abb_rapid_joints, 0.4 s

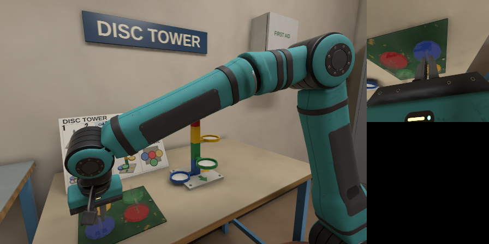R joints -83 13 100 -24 62 82, 228 717 42, 36 7 -93, -20 98 0, 6. Camera -235 631 369, 93 -31 -18, -32 -95 -2
MoveAbsJ [-83.0,13.4,99.9,-23.7,61.6,81.7], vmax, fine, tool0;
g_MoveTo 5.9;

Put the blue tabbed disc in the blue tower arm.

MoveAbsJ [-82.6,12.3,99.2,-23.3,63.1,80.6], vmax, fine, tool0;
g_MoveTo 0.3;
